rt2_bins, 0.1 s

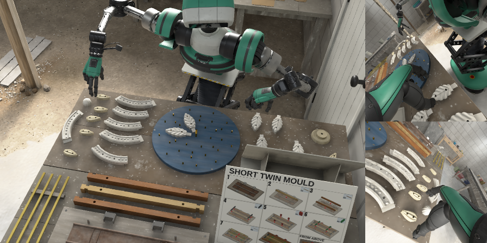R 461 -386 90, 3 -2 -100, 97 25 2, 96, tips 15 -12 123, 23 106 124, 6 106 125, -10 40 66, -21 39 60. L 293 331 105, -1 -1 -100, -17 99 0, 57, tips 15 -10 124, 24 -83 125, 6 -83 125, -10 -40 66, -22 -39 60. Base. Camera 1527 523 1309, -62 -28 -73, -42 91 1

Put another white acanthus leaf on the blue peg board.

0 126 128 129 129 129 129 0 128 128 128 128 128 128 128 128 128 128 128 128 128 128 128 128 128 128 128 128 128 103 128 128 128 128 128 128 128 128 128 128 128 128 128 128 128 128 128 128
